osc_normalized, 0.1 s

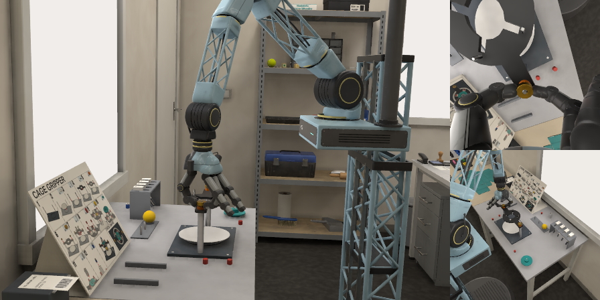R 540 329 155, 0 0 -100, -82 58 -1, 22, tips 0 -24 157, 30 126 156, 0 21 159, -30 126 156. Base. Camera 516 1873 574, -3 -99 -15, -100 2 3

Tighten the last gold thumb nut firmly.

[0.003, -0.001, 0.000, 0.000, 0.000, -0.341, 0.90, 0.000, 0.000, 0.000, 0.000, 0.000, 0.000, 0.000, 0.000, 0.000, 0.000, 0.000, 0.000, 0.000, 0.000, 0.000]
